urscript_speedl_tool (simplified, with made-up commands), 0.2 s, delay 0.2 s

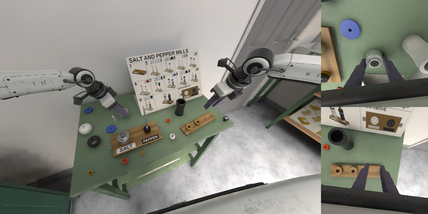R 249 382 377, -12 96 27, 91 -1 41, 34. L -204 441 387, 27 94 22, -63 0 77, 52. Base. Camera 469, 0 72 69, 100 0 0

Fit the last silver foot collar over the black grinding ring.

right: speedl(in_tool([0.000, 0.000, 0.000, 0.00, 0.00, 0.00]), a=5)
right: rq_move(188)
left: speedl(in_tool([-0.067, -0.050, -0.145, 0.00, 0.00, 0.00]), a=5)
left: rq_move(167)
set_base([0.000, 0.000, 0.00])
